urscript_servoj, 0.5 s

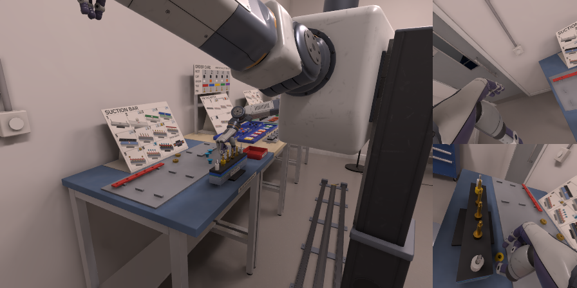R joints 55 50 -73 82 109 -60 -50, 514 -214 888, -24 8 -97, 33 95 0, 18, tips 15 24 124, 15 70 126, 7 43 74, -10 40 66, -21 39 59. L joints 157 73 -101 122 98 -115 70, 353 353 1377, 0 0 -100, -88 -48 0, 96, tips 15 12 123, 21 -106 124, 4 -106 125, -13 -107 122, -28 -104 102. Torso joints 782. Base. Camera -115 624 1257, 62 -74 -28, -77 -64 1
servoj([0.9644, 0.8774, -1.2799, 1.4263, 1.8953, -1.0471, -0.8799]) # right
rq_move(207) # right
set_thumb([0.015, 0.024, 0.124]) # right
set_index([0.015, 0.070, 0.126]) # right
set_middle([0.007, 0.043, 0.074]) # right
set_ring([-0.010, 0.040, 0.066]) # right
set_little([-0.021, 0.039, 0.059]) # right
servoj([2.7475, 1.2711, -1.7666, 2.1289, 1.7130, -2.0098, 1.2249]) # left
rq_move(0) # left
set_thumb([0.015, 0.012, 0.123]) # left
set_index([0.021, -0.106, 0.124]) # left
set_middle([0.004, -0.106, 0.125]) # left
set_ring([-0.013, -0.107, 0.122]) # left
set_little([-0.028, -0.104, 0.102]) # left
set_torso([0.782])
set_base([0.000, 0.000, 0.0000])

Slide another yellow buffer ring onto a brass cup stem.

servoj([0.9391, 0.8585, -1.2773, 1.3918, 1.8928, -1.0336, -0.9112]) # right
set_thumb([0.015, 0.023, 0.124]) # right
set_middle([0.007, 0.044, 0.074]) # right
set_ring([-0.010, 0.040, 0.065]) # right
servoj([2.7479, 1.2703, -1.7663, 2.1279, 1.7133, -2.0099, 1.2246]) # left
set_base([0.000, 0.000, 0.0001])
